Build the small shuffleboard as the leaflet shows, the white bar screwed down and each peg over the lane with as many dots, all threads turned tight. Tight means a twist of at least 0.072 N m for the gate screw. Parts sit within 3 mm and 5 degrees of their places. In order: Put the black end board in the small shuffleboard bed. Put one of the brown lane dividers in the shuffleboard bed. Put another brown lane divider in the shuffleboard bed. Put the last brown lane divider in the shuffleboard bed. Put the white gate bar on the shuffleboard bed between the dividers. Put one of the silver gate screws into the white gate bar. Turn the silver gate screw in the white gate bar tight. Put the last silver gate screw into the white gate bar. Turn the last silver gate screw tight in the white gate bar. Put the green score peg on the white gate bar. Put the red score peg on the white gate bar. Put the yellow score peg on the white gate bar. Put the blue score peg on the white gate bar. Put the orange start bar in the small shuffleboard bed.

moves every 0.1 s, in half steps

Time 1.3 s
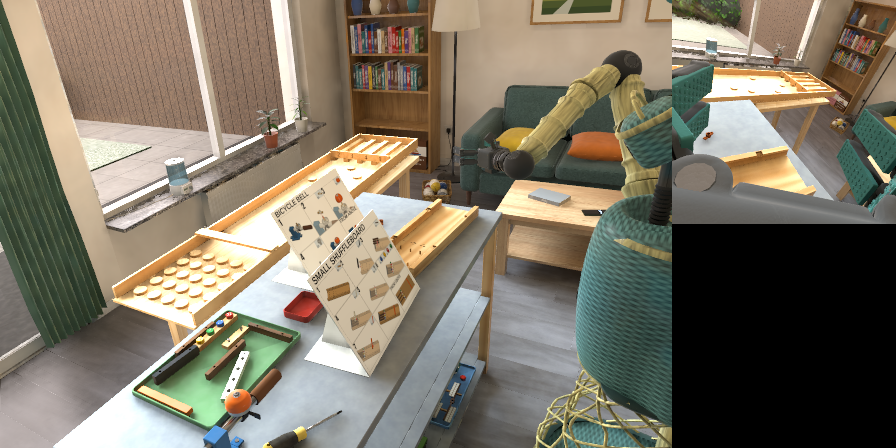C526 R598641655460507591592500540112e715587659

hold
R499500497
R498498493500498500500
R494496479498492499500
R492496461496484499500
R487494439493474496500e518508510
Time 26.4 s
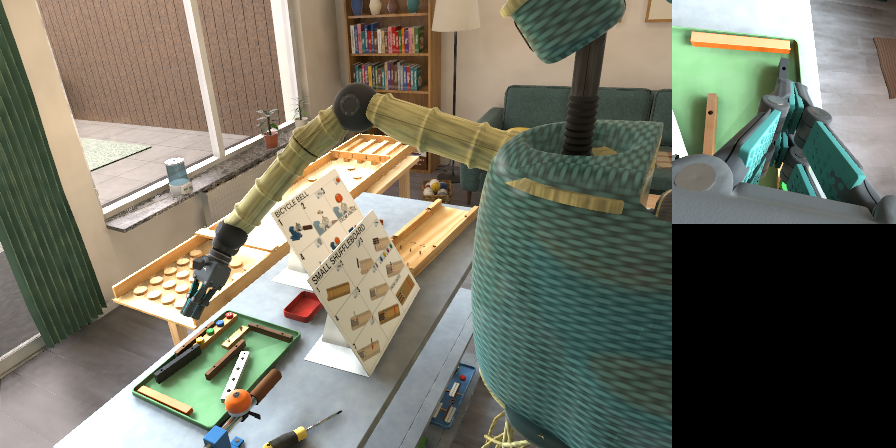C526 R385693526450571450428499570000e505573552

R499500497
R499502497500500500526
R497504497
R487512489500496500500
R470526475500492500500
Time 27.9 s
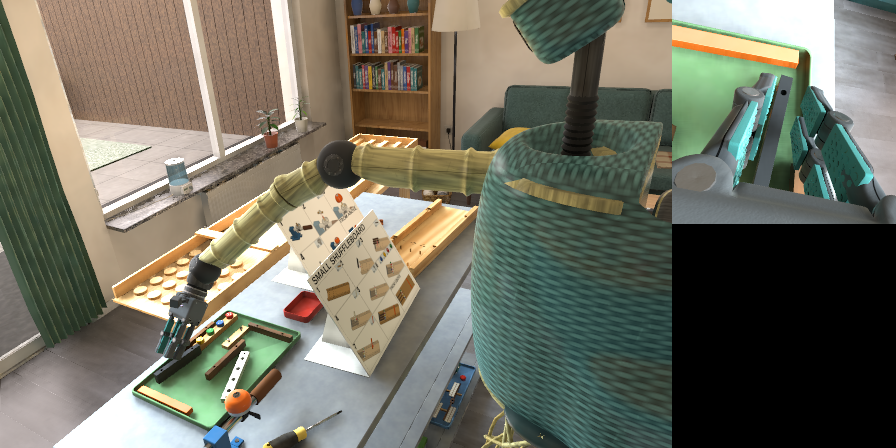C526 R370713513458571443420500559026e493603537

hold
R502500501
R502504501
R502506501499502502500
R502508501
R504506501
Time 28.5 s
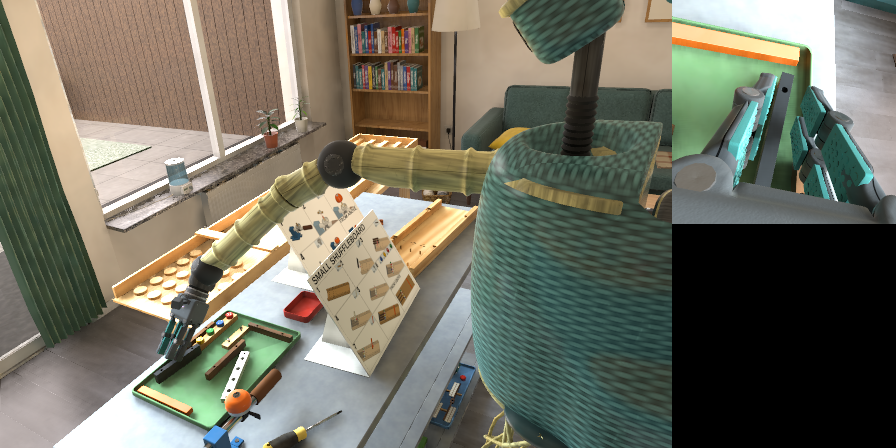C526 R371714513457570444420499560026e493603538

R502508501
R500510500
R500510500
R500510500
R501510498
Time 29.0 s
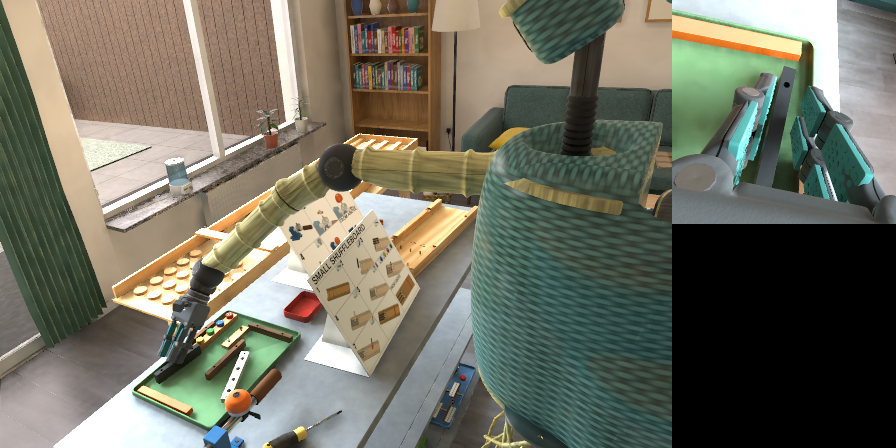C526 R371717514456570444420499560026e493606538

R501510498
R500510500
R500510500
R500510500
R500508500
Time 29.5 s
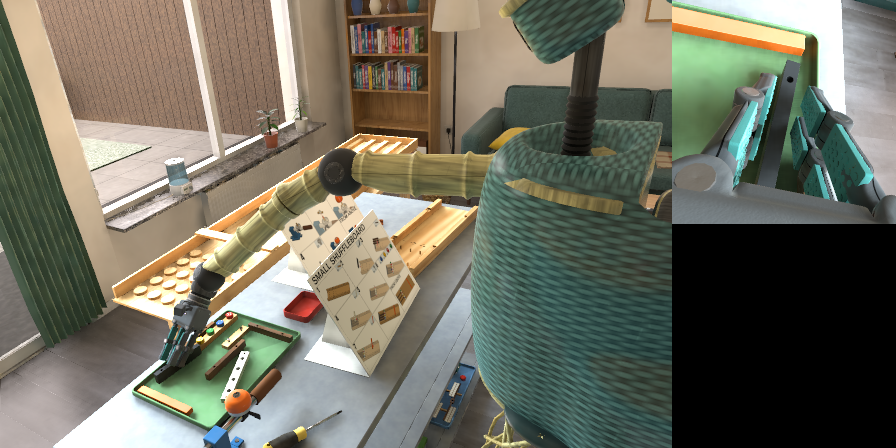C526 R371720514457570444420499560026e493608538

hold
hold
R501500498500500500474
hold
hold
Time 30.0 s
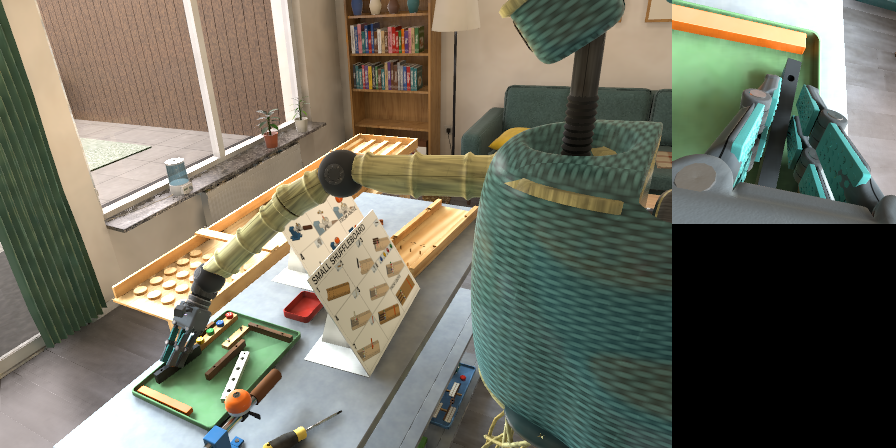C526 R371720513456570444420499560013e493609538

hold
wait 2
R500496500
R500490500
R500474500
R503456503
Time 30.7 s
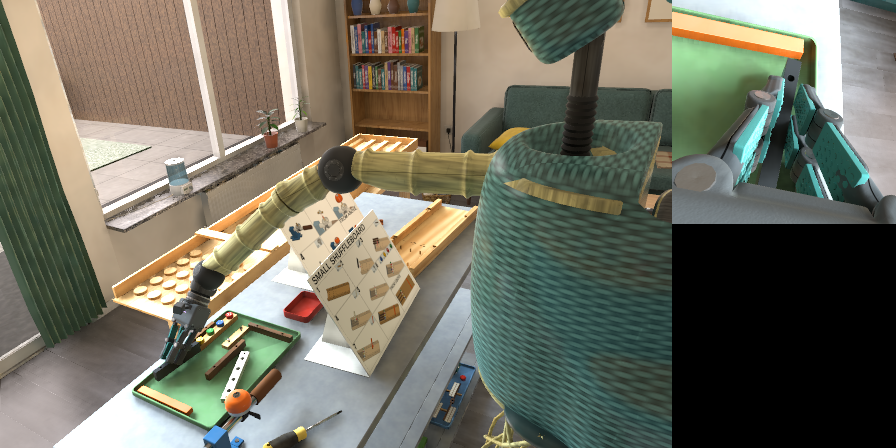C526 R371717513456570444420499560013e493606538

R511432512500502500500
R524416523500508500500
R545410542500514500500
R563412559498518499500
R576420574498522499500
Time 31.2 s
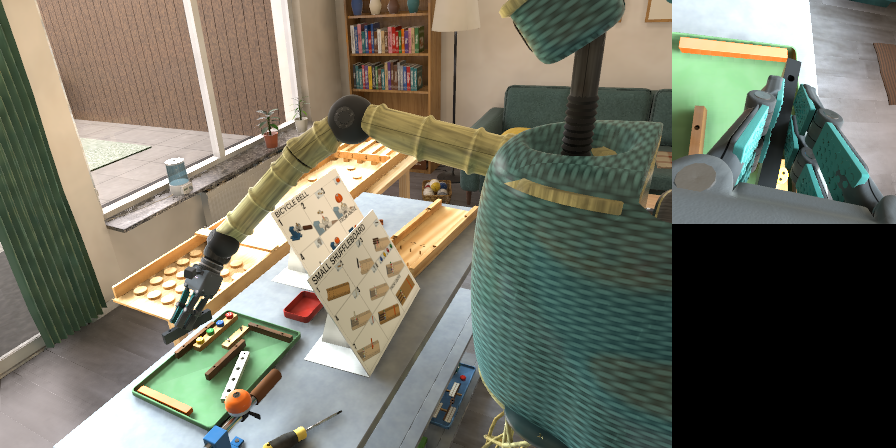C526 R382694524449570450429498570013e502580549

R583428580498524499500
R587438582498524499500
R588444584498524499500
R591448587498524499500
R591452587498522499500
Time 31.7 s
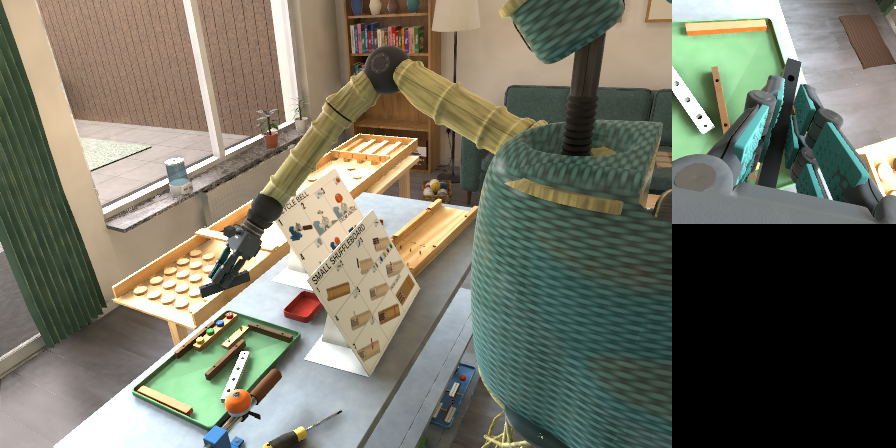C526 R406678547438569462447499585013e526557572

R590454589497522501500
R588456589497522501500
R590456589499520502500
R590456589499520502500
R590456589497520501500
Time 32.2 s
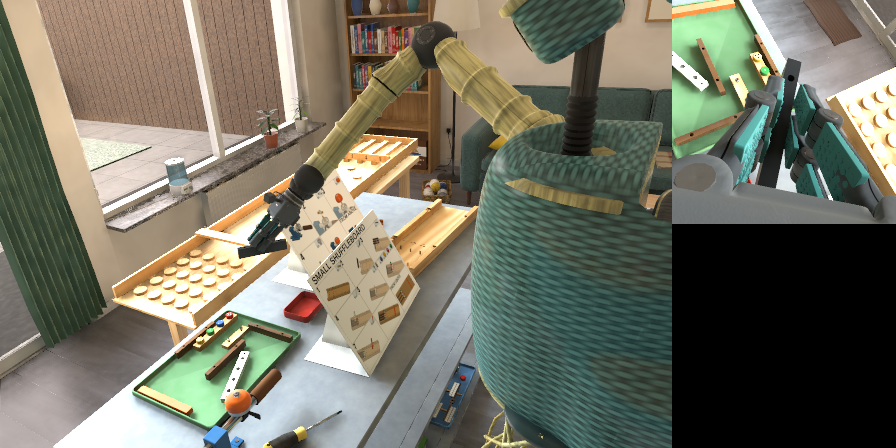C526 R431665572430567475466499594013e557547592

R590458589499520502500
R593458588500522500500
R593456586500524500500
R593454586501528498500
R594454584499530496500
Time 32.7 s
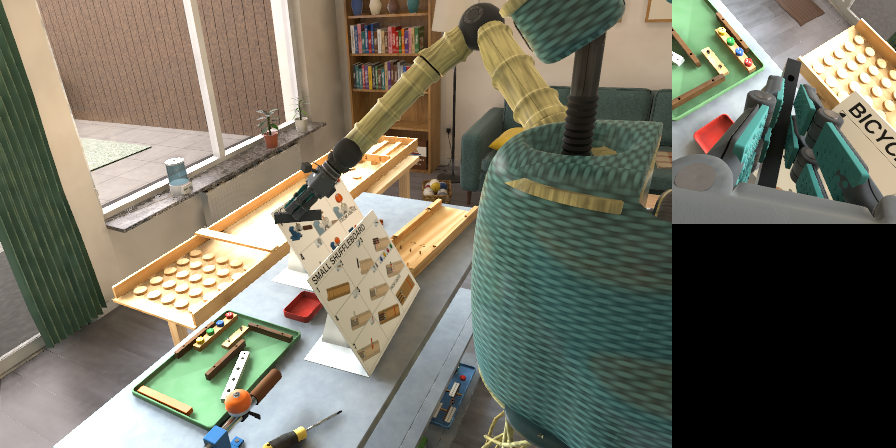C526 R456653596425566492488499599013e589539600

R595454582500530494500
R597456581501532492500
R600462578501536492500
R606466575501540492500
R611482571501540492500
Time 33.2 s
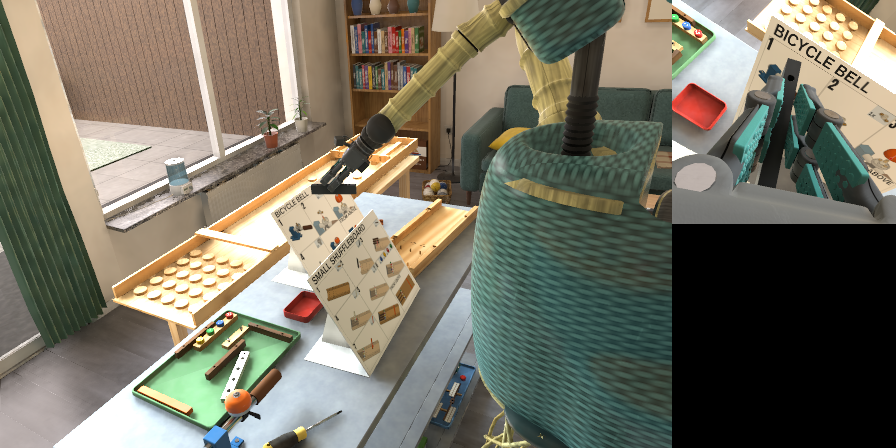C526 R481643615429570512517500599013e613525593

R613500565499540491500
R612530550498540493500e589524513
R606560536499536496500e595564538
R591586518503530499500e582586551
R576604506502524501500e558596553
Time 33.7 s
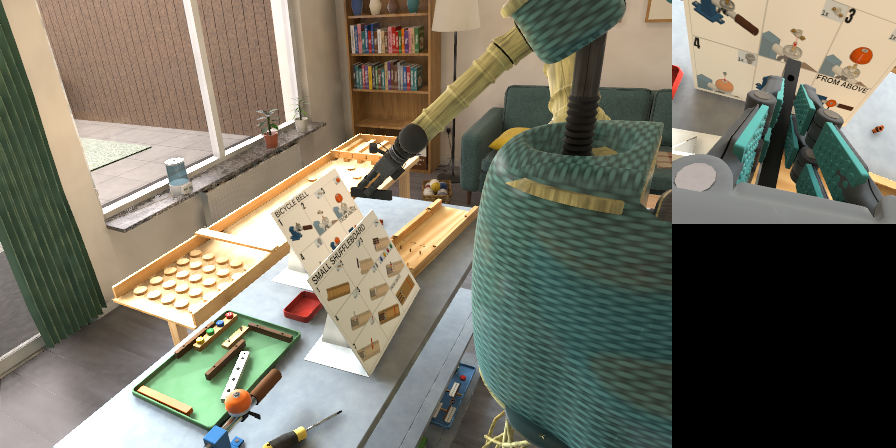C526 R510654627440572534548499588013e637535598

R561614495502518501500e554618558
R548620489501512503500e554638558
R538624487501508503500e537636553
R531622489503506503500e501600540
R522610491e477574530
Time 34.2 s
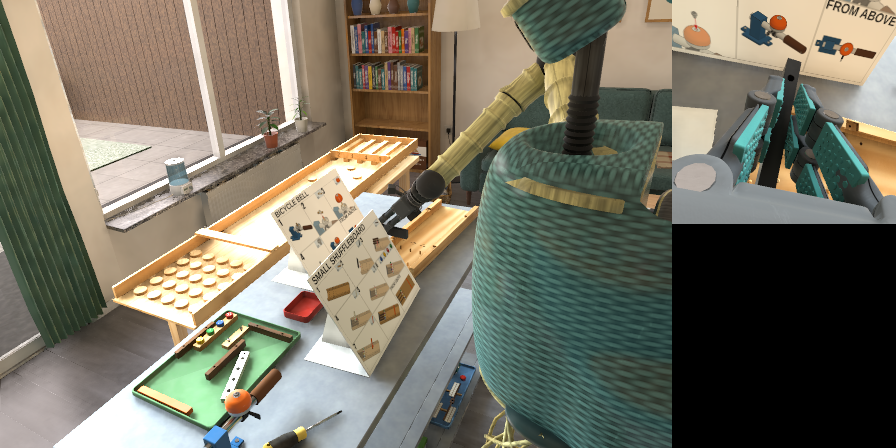C526 R524690625442570542558499581013e646568613

R511596491500502500500e466556525
R505576491500502500500e464540520
R502556494e474534515
R501534498
R501518498
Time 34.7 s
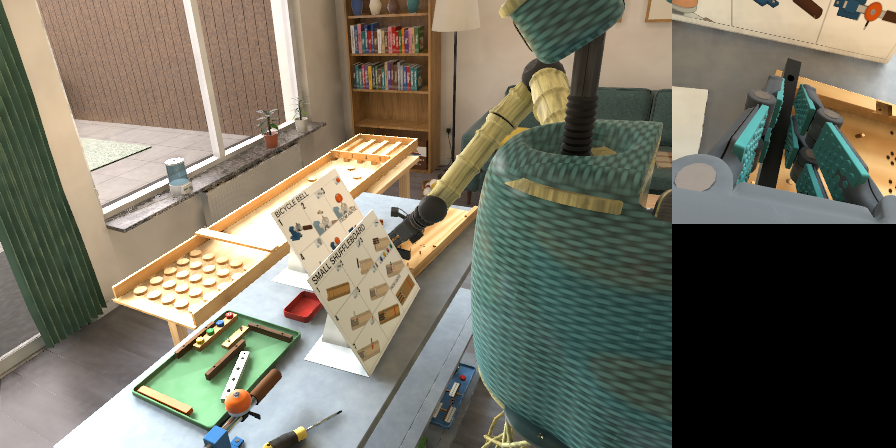C526 R525707624443570543559499581013e639579618

R503508499
hold
hold
hold
hold
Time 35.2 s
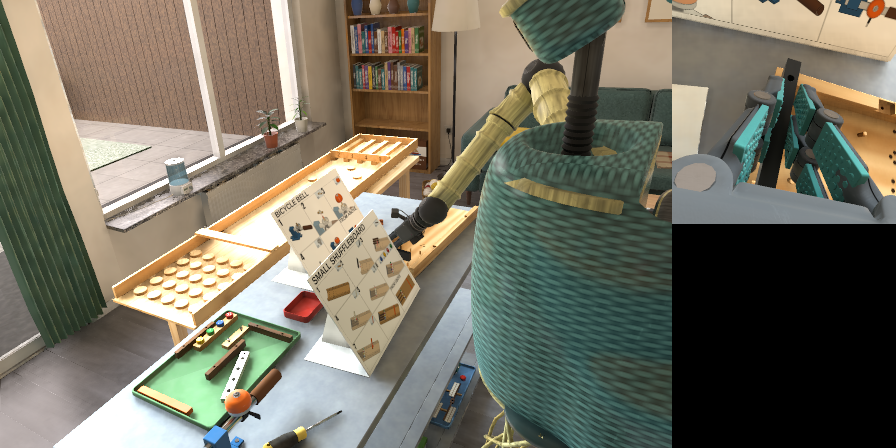C526 R525707624443570543559499581013e639580618

hold
R499498497
hold
hold
R499498497
hold
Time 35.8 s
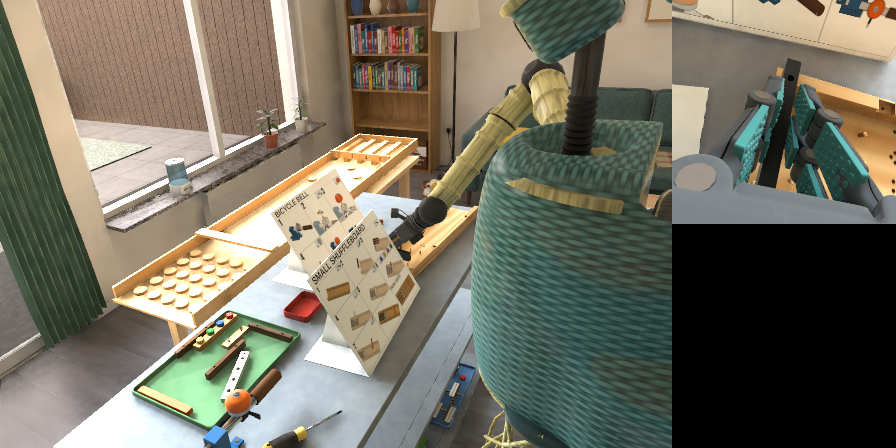C526 R525707624443570543559499581013e639580618

hold
R501500498
R499504496
R500506494
R500508494499498497500
R500508494
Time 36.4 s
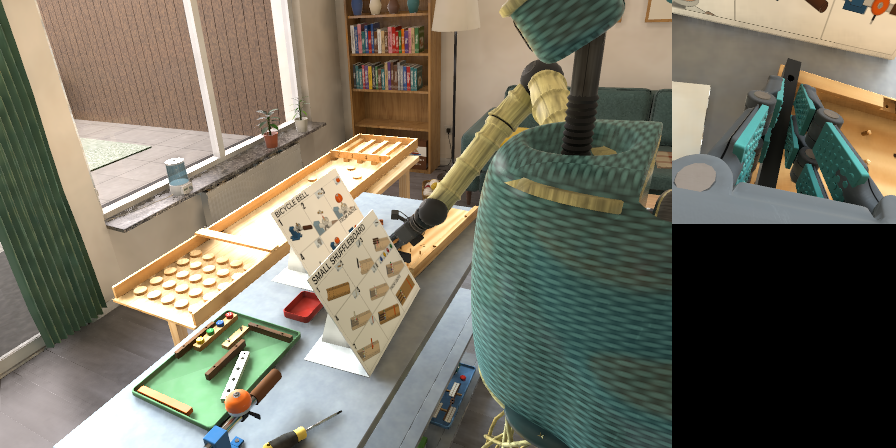C526 R525708623443571542559499581013e638580618

R500508494
R500508494498500499500
R501508498
R500508500499500497500
R497504501
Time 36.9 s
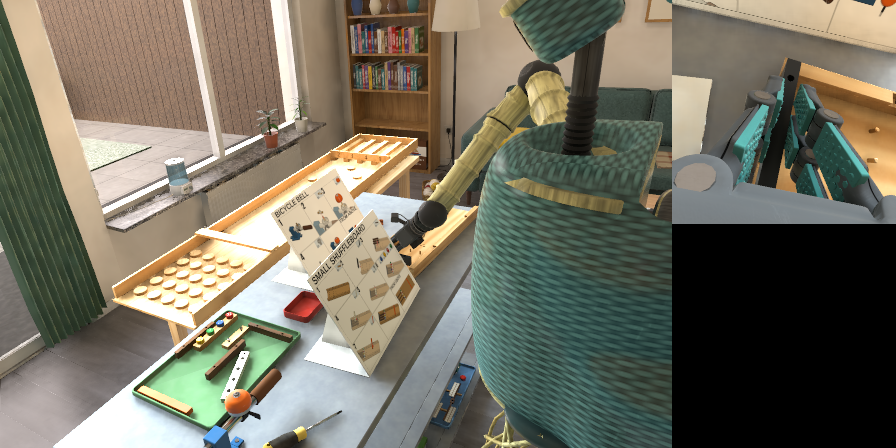C526 R525711622444572541558499581013e636581619

R496502501500500500500
R496502499503500503500
R501504498504500506500
R503506499
R503510497
